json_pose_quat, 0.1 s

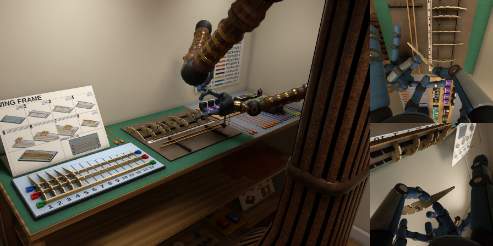R 608 -25 932, 76 65 4, -22 20 96, 17, tips 0 -18 163, 132 0 169, 0 18 163, -122 0 175. L 644 -57 1010, -1 0 -100, 71 70 0, 16, tips 0 17 179, 146 0 157, 0 -18 179, -145 0 159. Base. Camera -478 1077 1483, 67 -62 -40, -66 -75 5
{"right": {"position": [0.608, -0.025, 0.932], "rotation": [0.393, 0.192, 0.667, 0.603], "gripper": 0.017, "thumb": [0.000, -0.018, 0.163], "index": [0.132, 0.000, 0.169], "middle": [0.000, 0.018, 0.163], "ring": [-0.122, 0.000, 0.175]}, "left": {"position": [0.644, -0.057, 1.010], "rotation": [0.005, -0.386, -0.922, -0.001], "gripper": 0.016, "thumb": [0.000, 0.017, 0.179], "index": [0.146, 0.000, 0.157], "middle": [0.000, -0.018, 0.179], "ring": [-0.145, 0.000, 0.159]}, "base": [0.000, 0.000, 0.000]}

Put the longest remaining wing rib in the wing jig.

{"right": {"position": [0.608, -0.025, 0.933], "gripper": 0.002, "thumb": [0.000, -0.014, 0.160], "middle": [0.000, 0.012, 0.159], "ring": [-0.121, 0.000, 0.175]}, "left": {"position": [0.645, -0.056, 1.005], "rotation": [0.001, -0.386, -0.922, 0.002], "index": [0.146, 0.000, 0.158], "ring": [-0.146, 0.000, 0.157]}}
